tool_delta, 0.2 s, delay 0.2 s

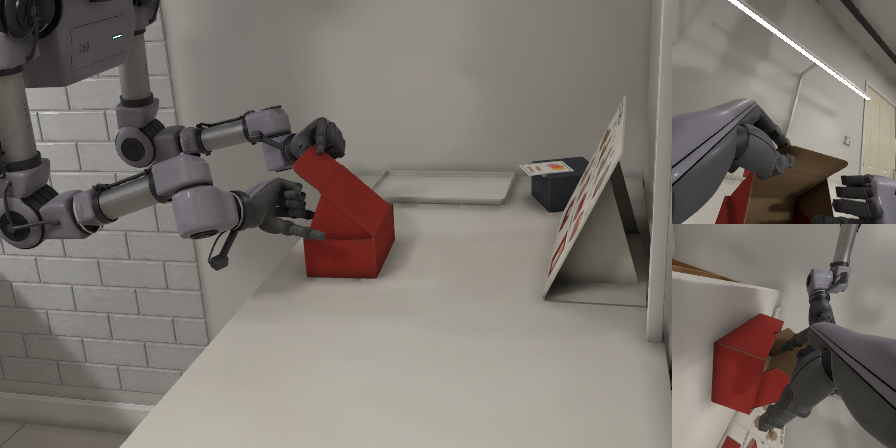R -73 488 1381, 94 33 9, -7 -8 99, 64, tips 14 -7 124, 25 100 126, 5 43 74, -11 40 66, -27 38 59. L -59 406 1525, 12 18 -98, -72 69 4, 0, tips 15 -37 124, 21 -48 125, 5 -45 62, -12 -42 56, -28 -40 51. Base. Camera 588, -3 34 94, 100 8 0

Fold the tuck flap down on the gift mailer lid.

R499500463500501501499t500500500i500500500m500500500r500500500l500500500 L500500500t501489497i499510496m500500500r500501501l500500500 B500500500
